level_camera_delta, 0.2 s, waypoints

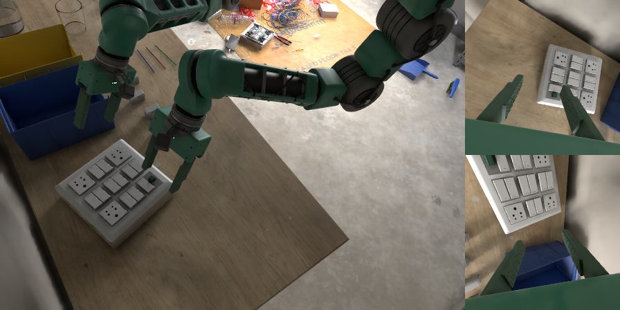R -230 623 487, -31 87 -37, -55 -49 -68, 70. L -69 623 354, -31 87 -37, -77 0 64, 70. Camera 783, 11 82 56, 99 -13 0

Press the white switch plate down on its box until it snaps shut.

done
